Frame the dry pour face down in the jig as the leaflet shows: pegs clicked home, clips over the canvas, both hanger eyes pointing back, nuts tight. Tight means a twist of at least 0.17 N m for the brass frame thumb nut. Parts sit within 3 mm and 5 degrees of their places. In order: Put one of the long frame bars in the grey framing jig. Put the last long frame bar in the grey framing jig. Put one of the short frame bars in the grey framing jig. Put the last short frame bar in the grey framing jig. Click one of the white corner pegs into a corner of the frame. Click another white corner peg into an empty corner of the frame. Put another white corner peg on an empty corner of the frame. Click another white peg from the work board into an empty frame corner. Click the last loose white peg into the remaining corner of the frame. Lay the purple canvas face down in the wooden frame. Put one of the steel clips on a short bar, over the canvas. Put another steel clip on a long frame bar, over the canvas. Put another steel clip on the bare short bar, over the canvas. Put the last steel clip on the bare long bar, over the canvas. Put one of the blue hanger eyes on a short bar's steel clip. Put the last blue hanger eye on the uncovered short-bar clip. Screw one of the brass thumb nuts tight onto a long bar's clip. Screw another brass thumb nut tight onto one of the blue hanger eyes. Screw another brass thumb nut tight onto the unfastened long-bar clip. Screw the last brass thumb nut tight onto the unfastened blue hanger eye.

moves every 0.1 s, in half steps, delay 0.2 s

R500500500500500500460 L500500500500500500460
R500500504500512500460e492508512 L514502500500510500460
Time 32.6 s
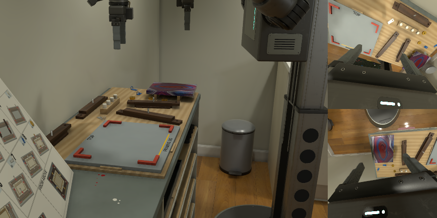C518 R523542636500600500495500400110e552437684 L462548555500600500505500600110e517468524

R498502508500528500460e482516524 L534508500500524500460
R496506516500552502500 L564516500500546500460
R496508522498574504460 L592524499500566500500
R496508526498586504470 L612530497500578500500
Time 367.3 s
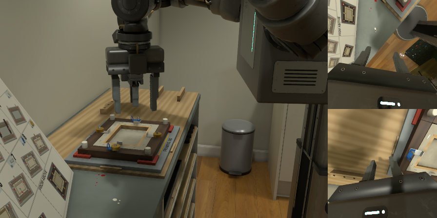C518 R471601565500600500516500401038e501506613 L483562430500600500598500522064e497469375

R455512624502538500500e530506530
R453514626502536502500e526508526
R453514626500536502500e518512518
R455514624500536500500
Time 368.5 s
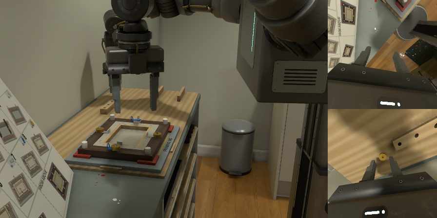C518 R448608626500600500455500411038e505515619 L483562430500600500598500522064e497469375

hold
R498516498
R500532496
R500540496
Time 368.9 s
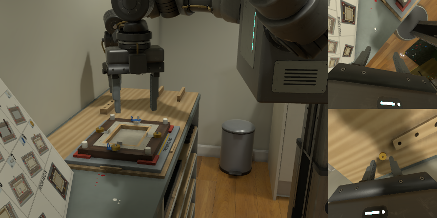C518 R448608626500600500455500411038e505515619 L483562430500600500598500522064e497469375

R500536498
R500522500
hold
hold
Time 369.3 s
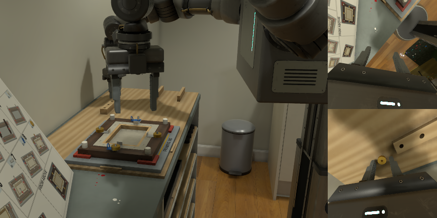C518 R448615625500600500455500411038e503519617 L483562430500600500598500522064e497469375

R502500500500500500462
hold
R500500500
hold
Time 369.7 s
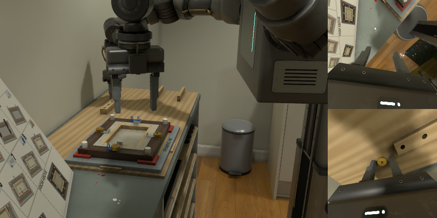C518 R448616626500600500455500411038e503520617 L483562430500600500598500522064e497469375

hold
hold
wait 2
R502482498500496500500
R504466492500490500500e508470508
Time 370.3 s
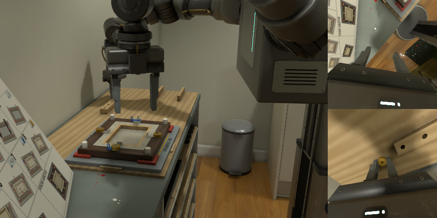C518 R448616626500600500455500411024e503520617 L483562430500600500598500522064e497469375

R508452478500474500500e512454514
R514450462500454500500
R520460442500428500500
R525478428500410500500
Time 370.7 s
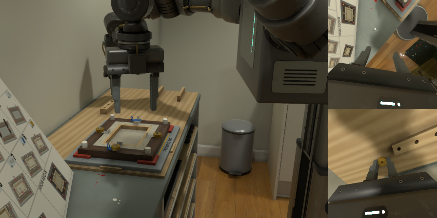C518 R449609623500600500467500406024e505515619 L483562430500600500598500522064e497469375

R527490420500398500500e510484508
R527494418500394498500
R529494416500394498500
R529494414498392500500
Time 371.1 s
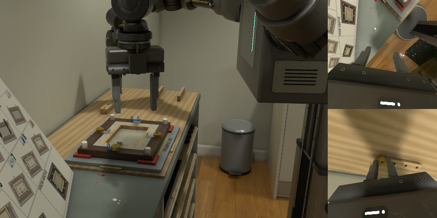C518 R454604608499600501531501405024e508508621 L483562430500600500598500522064e497469375

R531492414498392500500e488476484
R531492416500392500500e486488484
R531494416500394498500e482498482
R529494414500392498500e474494472
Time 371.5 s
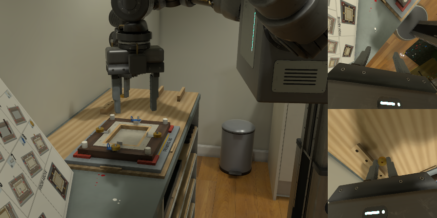C518 R461603591499600500588501453024e507505620 L483562430500600500598500522064e497469375

R529494416500392500500e470484464
R529494416500392500500e472482466
R531494414500392500500e468482458
R529494414500392500500e466484454
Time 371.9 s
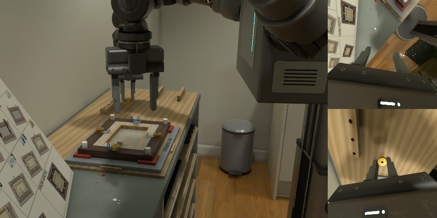C518 R467602574500600500596500527024e502503614 L483562430500600500598500522064e497469375

R529494416500394500500e464482446
R529494416500392498500
R529494416500392498500
R529492416498394500500
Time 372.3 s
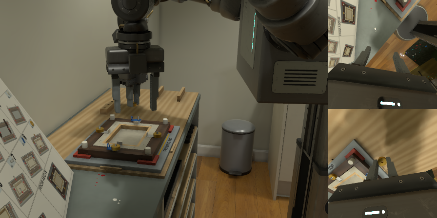C518 R473601556499600501550500586024e495499605 L483562430500600500598500522064e497469375

R527494426498406500500
R522494436500418500500e476484446
R516496456500442500500
R510498472500464500500
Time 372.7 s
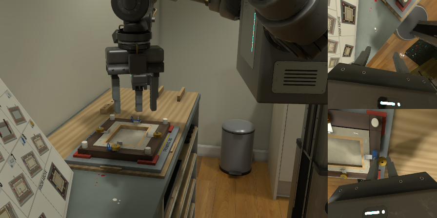C518 R479600540500600500482500598024e489497592 L483562430500600500598500522064e497469375

R506500488500484498500
R502500496
hold
hold
